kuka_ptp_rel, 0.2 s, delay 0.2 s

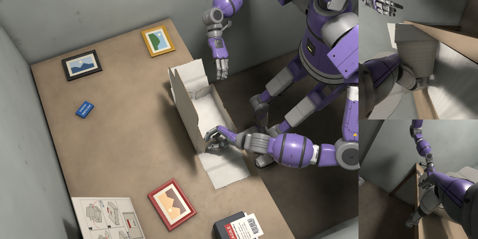R joints 7 50 -7 119 95 -56 -75, 331 -161 859, 20 32 -93, 10 94 34, 96, tips 15 -13 123, 21 105 125, 4 107 125, -12 107 121. L joints 46 49 -53 100 68 -19 -88, 522 128 833, 80 -7 -60, 9 100 1, 0, tips 15 -37 124, 21 -49 125, 4 -50 125, -13 -49 121. Torso joints 465. Base. Camera 835 549 2092, -18 -41 -90, -91 41 0

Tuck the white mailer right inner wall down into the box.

R: PTP_REL {A1 7.77, A2 -0.77, A3 -0.98, A4 -15.35, A5 8.06, A6 -12.68, A7 -7.71}
L: PTP_REL {A1 0.04, A2 0.03, A3 -0.06, A4 -0.04, A5 0.19, A6 0.06, A7 -0.14}
